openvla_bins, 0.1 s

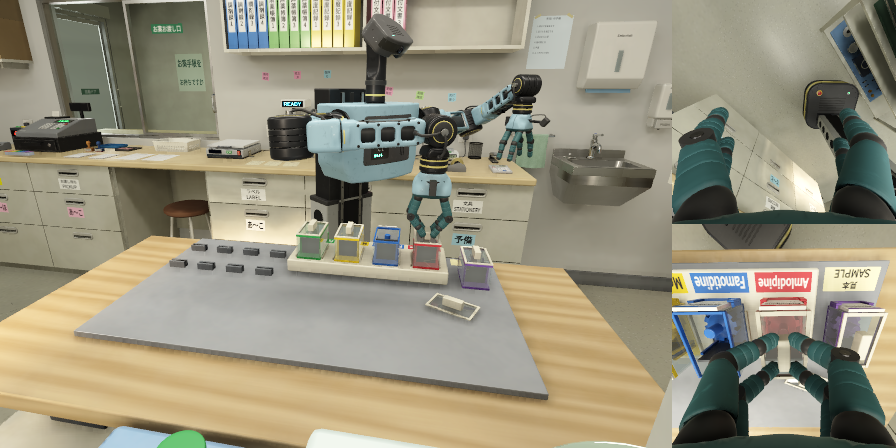R 209 12 878, -1 94 33, 98 7 -18, 8, tips 18 -12 129, 19 12 130, -19 12 130, -19 -12 130. L 605 -234 1301, -1 94 34, -79 20 -58, 112, tips 19 66 131, 19 -66 131, -19 -66 131, -19 66 131. Base. Camera 1281, 0 -94 -34

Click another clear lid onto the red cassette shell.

128 126 127 128 128 128 20 128 126 128 128 129 128 128 129 128 128 126 128 128 128 128 128 128 128 255 128 128 128 128 128 128 128 128 128 128 128 128 128 128 128
